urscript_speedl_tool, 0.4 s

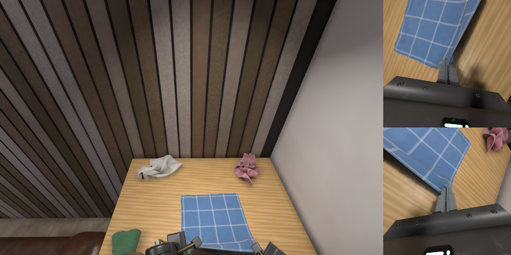R 240 730 208, -4 76 65, 60 -50 62, 2. L -9 730 214, 35 85 39, 19 35 -92, 2. Base. Head 0 38. Camera 1611, 0 62 79, 100 0 0

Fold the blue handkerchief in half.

speedl(in_tool([0.000, 0.000, 0.000, 0.00, 0.00, 0.00]), a=5) # right
rq_move(255) # right
speedl(in_tool([0.000, 0.000, 0.000, 0.00, 0.00, 0.00]), a=5) # left
rq_move(255) # left
set_base([0.000, 0.000, 0.000])
set_head([0.00, 0.00])
